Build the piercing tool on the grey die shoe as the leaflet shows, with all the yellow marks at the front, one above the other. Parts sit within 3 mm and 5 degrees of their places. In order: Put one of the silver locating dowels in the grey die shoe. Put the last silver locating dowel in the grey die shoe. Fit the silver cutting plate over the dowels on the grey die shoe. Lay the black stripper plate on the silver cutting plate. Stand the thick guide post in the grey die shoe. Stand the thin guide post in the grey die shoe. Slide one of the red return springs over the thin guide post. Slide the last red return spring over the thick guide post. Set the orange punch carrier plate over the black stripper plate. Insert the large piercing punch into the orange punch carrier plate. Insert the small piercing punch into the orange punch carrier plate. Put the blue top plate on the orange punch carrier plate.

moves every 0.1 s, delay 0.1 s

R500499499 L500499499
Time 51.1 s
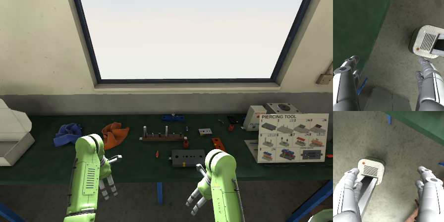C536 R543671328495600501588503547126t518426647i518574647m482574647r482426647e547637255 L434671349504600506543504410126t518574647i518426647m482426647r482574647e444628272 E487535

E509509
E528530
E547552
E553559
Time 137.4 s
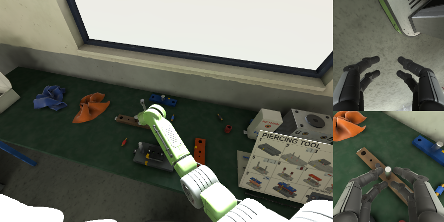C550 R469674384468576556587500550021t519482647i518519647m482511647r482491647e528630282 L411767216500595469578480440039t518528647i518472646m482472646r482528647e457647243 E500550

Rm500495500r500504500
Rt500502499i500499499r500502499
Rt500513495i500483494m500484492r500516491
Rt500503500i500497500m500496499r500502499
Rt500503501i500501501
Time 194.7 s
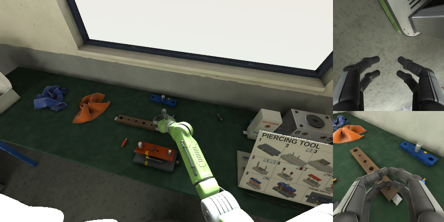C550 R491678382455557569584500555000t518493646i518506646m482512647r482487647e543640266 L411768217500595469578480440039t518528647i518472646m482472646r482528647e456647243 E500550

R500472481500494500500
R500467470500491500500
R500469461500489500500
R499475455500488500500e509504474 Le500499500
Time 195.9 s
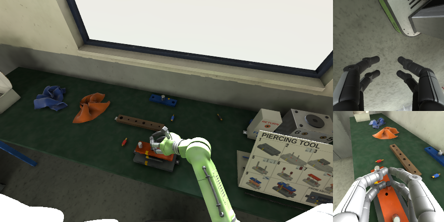C550 R489659338435557551561499579000t518493646i518506646m482512647r482487647e554640236 L411768217500595469578480440039t518528647i518472646m482472646r482528647e456647243 E500550

hold
hold
hold
hold
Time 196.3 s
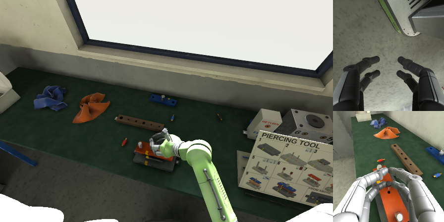C550 R489659337435557550561499579000t518493646i518506646m482512647r482487647e554640234 L411768217500595469578480440039t518528647i518472646m482472646r482528647e456647243 E500550

R503503498498500502500
R506506497497499503500
R505507498
R503506499499500501500
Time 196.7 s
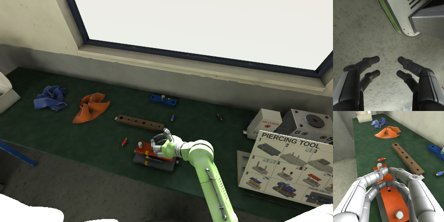C550 R490660336433557548560503580000t518493646i518506646m482512647r482487647e554640234 L411768217500595469578480440039t518528647i518472646m482472646r482528647e456647243 E500550

R502505499
R501505499
R500505499
R500504500
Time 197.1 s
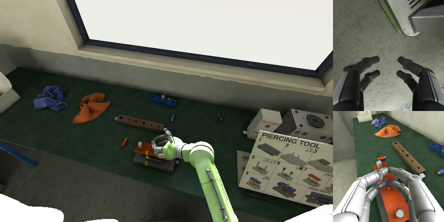C550 R490663336433557548560504580000t518493646i518506646m482512647r482487647e554640233 L411768217500595469578480440039t518528647i518472646m482472646r482528647e456647243 E500550

R500503500
hold
hold
hold
R500505499
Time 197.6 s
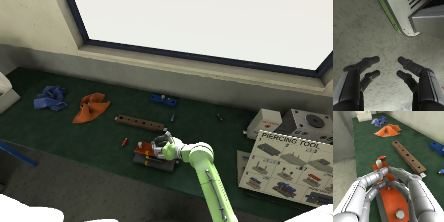C550 R490664336433557548560504580000t518493646i518506646m482512647r482487647e554640233 L411768217500595469578480440039t518528647i518472646m482472646r482528647e456647243 E500550

R500510499
R500512499
R500512500
R500510500
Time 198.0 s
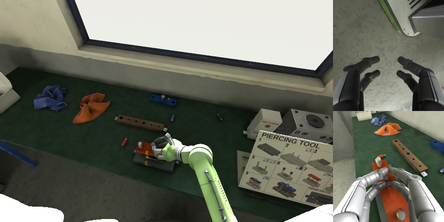C550 R490668336433557548560504580000t518493646i518506646m482512647r482487647e554641233 L411768217500595469578480440039t518528647i518472646m482472646r482528647e456647243 E500550

R500507499
Rt500498500i500501500m500497498r500503498
Rt500492500i500508500m500503499r500497499
R501500500t500488501i500513501m500507500r500493500
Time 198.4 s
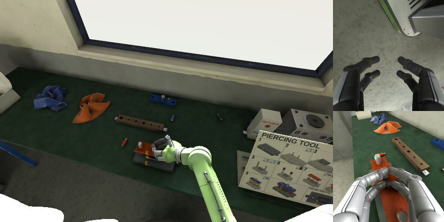C550 R490671336433557548560504580000t518493646i518507646m482512647r482487647e554641232 L411768217500595469578480440039t518528647i518472646m482472646r482528647e456647243 E500550

R501500500t500489501i500512501m500508500r500493500
hold
Rm500505500
hold
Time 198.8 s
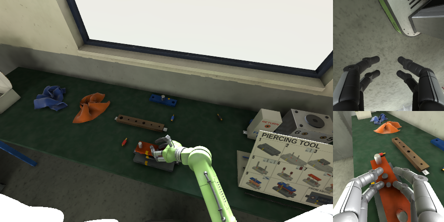C550 R490671336433557548560504580022t518481647i518519647m482519646r482481647e554641232 L411768217500595469578480440039t518528647i518472646m482472646r482528647e456647243 E500550

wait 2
R501499500
R502497499t500498500i500503500m500504501r500498500
R504491498t500492500i500508500m500509501r500492500
R509484499500500499500t500487500i500514500m500512501r500487500
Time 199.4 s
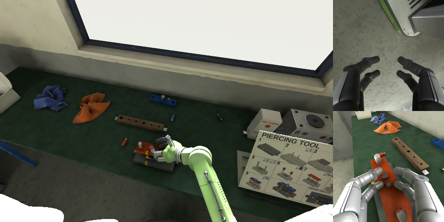C550 R490670336433557548560504580025t518480647i518520647m482522646r482480647e554641232 L411768217500595469578480440039t518528647i518472646m482472646r482528647e456647243 E500550

R518480504497501496500t500483500i500517500m500515500r500483500
R527478511494503493500t500484500i500517500m500515500r500483500
R535479517493505491500
R539482520492505489500
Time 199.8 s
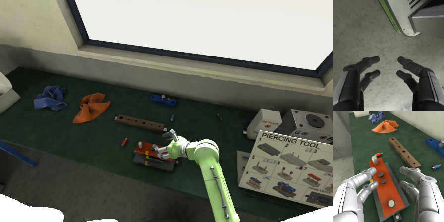C550 R498663338437562547562504578058t518462647i518536647m482536647r482464647e553639235 L411768217500595469578480440039t518528647i518472646m482472646r482528647e456647243 E500550

R542488522491505489500e495495536 Le500499500
R543494523490505489500
R543501523490505489500
R542507521491505489500
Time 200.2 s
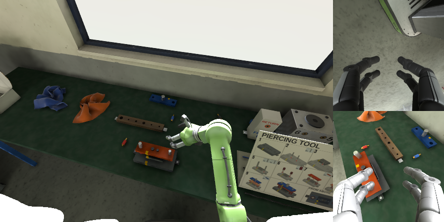C550 R516658347451576542568504573069t518457647i518543647m482542647r482457647e551637248 L410768217500595469578480440039t518528647i518472646m482472646r482528647e456646243 E500550

R538513519492504490500
R534516516493503492500
R526515512496502495500
R518511508498502497500
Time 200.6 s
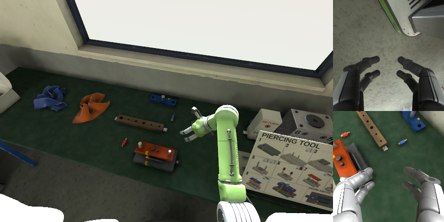C550 R533663355464587534572503569070t518457647i518543647m482542647r482457647e552634261 L411768217500595469578480440039t518528647i518472646m482472646r482528647e456646243 E500550

R509505504
R503501500
hold
hold
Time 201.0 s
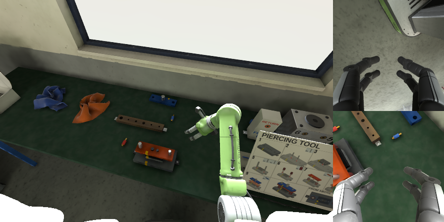C550 R538666357467588533574503568070t518457647i518543647m482542647r482457647e553633263 L410768217500595469578480440039t518528647i518472646m482472646r482528647e456646243 E500550

hold
hold
B501499503
B504495512
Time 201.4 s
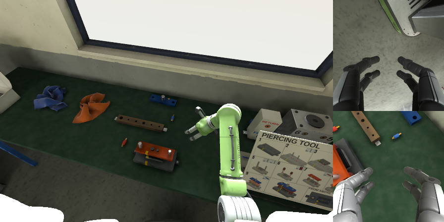C550 R538666357467589533574503568070t518457647i518543647m482542647r482457647e553634263 L411768217500595469578480440039t518528647i518472646m482472646r482528647e456646243 E500550

B508490525
B513486537
B518482548
B522478558
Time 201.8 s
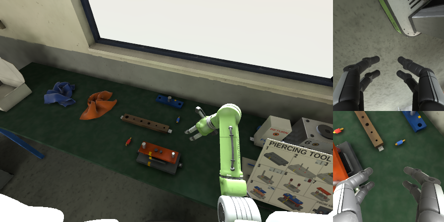C550 R538666358467588533574502568070t518457647i518543647m482542647r482457647e553634262 L411768217501595469578480440039t518528647i518472646m482472646r482528647e456647244 E500550

B524475566
B526473572
B527472575
B528472576
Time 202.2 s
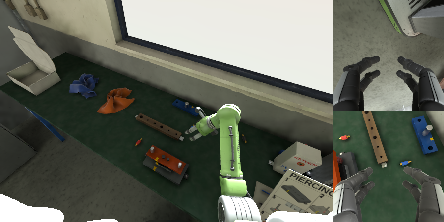C550 R538666357467588533574503568070t518457647i518543647m482542647r482457647e552634260 L410768217500595469578480440039t518528647i518472646m482472646r482528647e454646243 E500550

B527472574
B526474570
B523476564
B521479557
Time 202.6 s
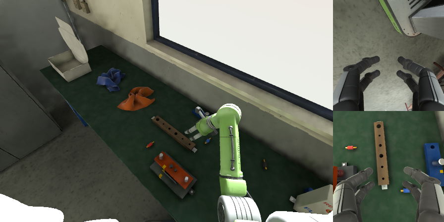C550 R537666357467588533574503568070t518457647i518543647m482542647r482457647e552633261 L410768217500595469578480440039t518528647i518472646m482472646r482528647e454646243 E500550

B517483546
B512487535
B507491523
B503496510
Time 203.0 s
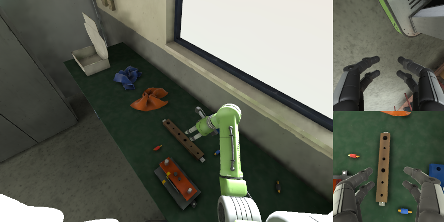C550 R537667357467589533574503568070t518457647i518543647m482542647r482457647e552633261 L410768216500595469578480440039t518528647i518472646m482472646r482528647e455646242 E500550

hold
hold
hold
hold
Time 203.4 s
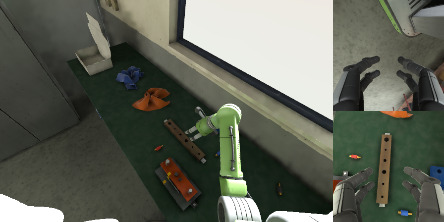C550 R538666357467588533574502568070t518457647i518543647m482542647r482457647e553634263 L411768217500595469578480440039t518528647i518472646m482472646r482528647e456646243 E500550

hold
hold
hold
hold
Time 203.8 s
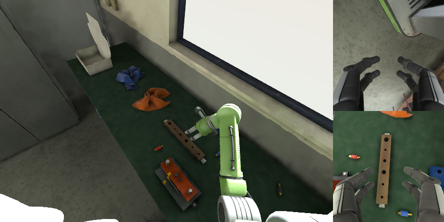C550 R538666357467589533574503568070t518457647i518543647m482542647r482457647e553633263 L410768217500595469578480440039t518528647i518472646m482472646r482528647e455646243 E500550

R509502503498501498500
R519506509495502496500
R530510516492503493500
R539513521490504491500
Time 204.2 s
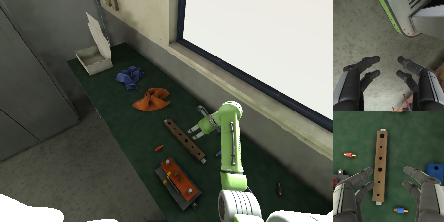C550 R543668360471591529575503566070t518457647i518543647m482542647r482457647e554632267 L411768217500595469578480440039t518528647i518472646m482472646r482528647e456646243 E500550

R544514523489505490500
R545514523489505490500
R545514523489505490500
R544514522490505490500
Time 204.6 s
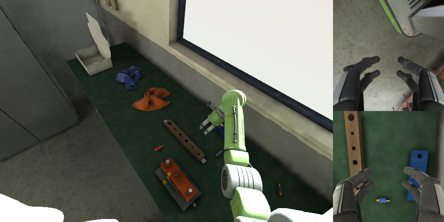C550 R562675370486598514580503560070t518457647i518543647m482542647r482457647e558626283 L410768216500595469578480440039t518528647i518472646m482472646r482528647e456646242 E500550

R541513520491504490500
R536512518493503492500
R528510514496502495500
R521508510498502497500
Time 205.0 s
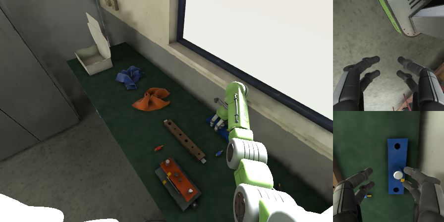C550 R579681378497600501583502556070t518457647i518543647m482542647r482457647e564616300 L410768216500595469578480440039t518528647i518472646m482472646r482528647e455646242 E500550

R511504504500501498500
hold
R500500499
hold
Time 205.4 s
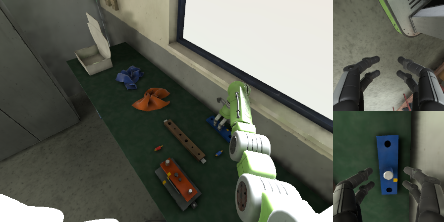C550 R584683380499600500584501555070t518457647i518543647m482542647r482457647e566613305 L410768216500595469578480440039t518528647i518472646m482472646r482528647e455646242 E500550

R500499499
hold
R500501499
R500508499
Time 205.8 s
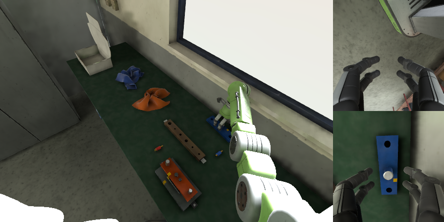C550 R584683380500600500584500555070t518457647i518543647m482542647r482457647e566613305 L410768216500595469578480440039t518528647i518472646m482472646r482528647e455646242 E500550

R499516499
R499521499500499500500
R499522499
R500517499
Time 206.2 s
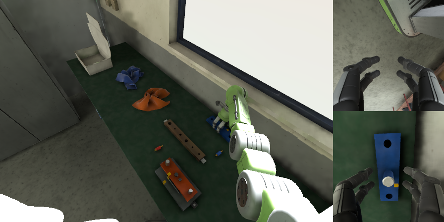C550 R584691380500600500583501555070t518457647i518543647m482542647r482457647e566613306 L410768216500595469578480440039t518528647i518472646m482472646r482528647e455646242 E500550

R500511499
R500505499
hold
hold
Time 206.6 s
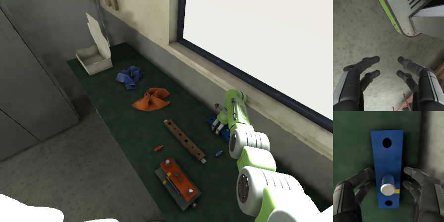C550 R584695380500600500583500555070t518457647i518543647m482542647r482457647e567613307 L410768216500595469578480440039t518528647i518472646m482472646r482528647e455646242 E500550

Rt500502500i500497500m500497500r500503500
Rt500508500i500492500m500492500r500508500
Rt500512500i500488500m500488500r500512500
Rt500513498i500482497m500481497r500518497
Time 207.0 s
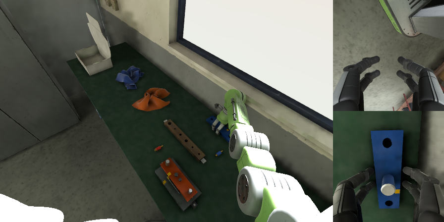C550 R584695380500600500583500555061t518462647i518539647m482540647r482461647e567613307 L410768216500595469578480440039t518528647i518472646m482472646r482528647e455646242 E500550

Rt500531490i500457484m500456484r500543484
Rt500545478i500441464m500441465r500559464
Rt500543478m500443466
Rt500538483i500447472m500448473r500552472
Rt500533486i500452477m500453477r500547477
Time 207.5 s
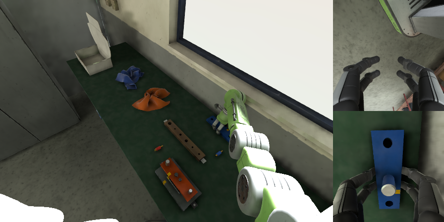C550 R584695380500600500583500555049t518468646i518533646m482533646r482468646e567613307 L410768216500595469578480440039t518528647i518472646m482472646r482528647e456646242 E500550

Rt500530489i500456481m500456481r500543481
Rt500528490i500458483m500459483r500541483
Rt500527490i500459484m500460484r500539484
Rt500527491i500460485m500461485
Rr500539485
R500498499t500528490i500459483m500460484r500540484
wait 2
R499491498501499500500
R496485497502498499500
R489480495504494497500
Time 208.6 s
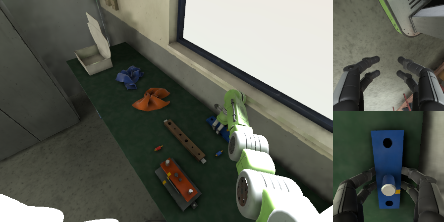C550 R583695379500600500583500556049t518468646i518533646m482533646r482468646e566614305 L410768216500595469578480440039t518528647i518472646m482472646r482528647e455646242 E500550

R483478490507489495500e484525472
R477474484508486493500e482529465
R475473482509486492500
R476475484509485492500
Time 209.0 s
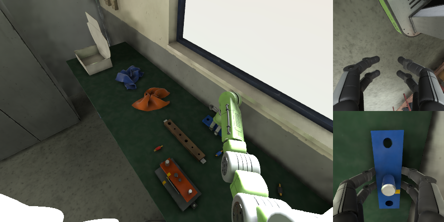C550 R575687374508599511572487568049t518468646i518533646m482533646r482468646e560625293 L410767216500595469578480440039t518528647i518472646m482472646r482528647e455646242 E500550

R478481484508485493500
R480483485507484493500
R481487484505484493500t500529490i500458483m500459483r500541483
R483488483504484493500
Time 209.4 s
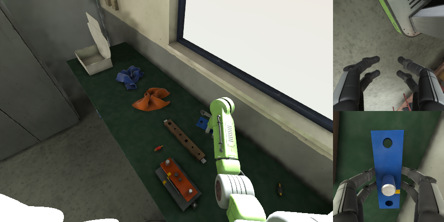C550 R567681368515596525552471581049t518468646i518533646m482533646r482467646e554633278 L410768216500595469578480440039t518528647i518472646m482472646r482528647e456646242 E500550

R485489482503483494500
R487491482502482494500
R489493482501482494500
R491494482500482494500
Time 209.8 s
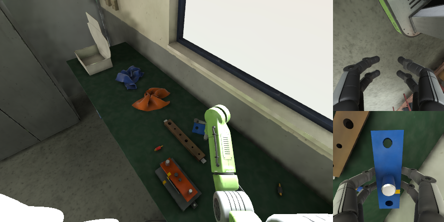C550 R561678361516593533526464590049t518468646i518533646m482533646r482467646e551637267 L410768216500595469578480440039t518528647i518472646m482472646r482528647e456646242 E500550

R493496482499483494500
R493497482498483493500
R492497482498483493500
R492496482498483494500
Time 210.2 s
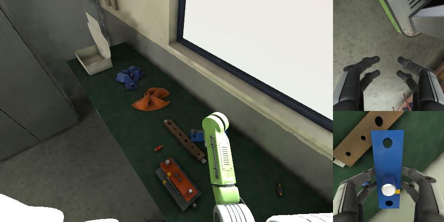C550 R558678355517592535498465594049t518468646i518533646m482533646r482467646e550639258 L410768216500595469578480440039t518528647i518472646m482472646r482528647e455646242 E500550

R493496482498483494500
R493496482498483494500
R493497482498483494500
R493497482498483493500
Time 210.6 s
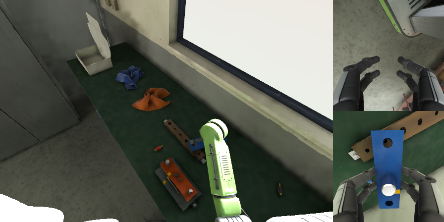C550 R555678348516592536470469590049t518468646i518533646m482533646r482467646e550640251 L410768216500595469578480440039t518528647i518472646m482472646r482528647e456646242 E500550

R492496483498482493500
R492495484499483493500
R492494484500484492500
R491494484500484491500
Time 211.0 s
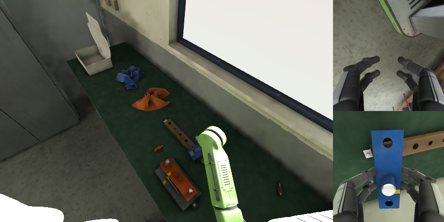C550 R551678341516591539445476580049t518468646i518533646m482533646r482467646e551641244 L410768216500595469578480440039t518528647i518472646m482472646r482528647e456646242 E500550

R491493485501483491500
R490492486501484491500t500528490i500459483m500460484r500540483
R490492487501484491500
R490491488502484490500
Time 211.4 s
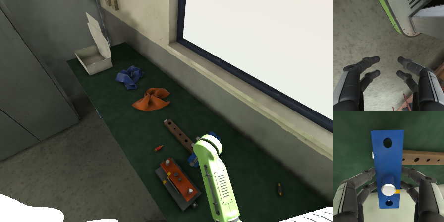C550 R547677336518588544424484563049t518468646i518533646m482533646r482467646e552641236 L410768216500595469578480440039t518528647i518472646m482472646r482528647e456646243 E500550

R490490488503485490500
R489490488504485490500
R489490489504485490500
R489489490505486489500
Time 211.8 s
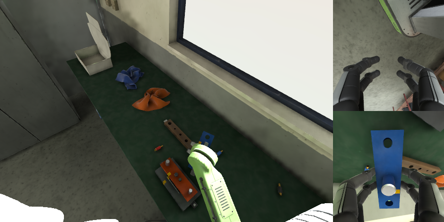C550 R543674332520583552410495543049t519468646i518533646m482533646r482468646e556641229 L410768216500595469578480440039t518528647i518472646m482472646r482528647e456646242 E500550

R489489491505486489500
R489489491504485489500
R489489490504485490500
R489488490503485490500
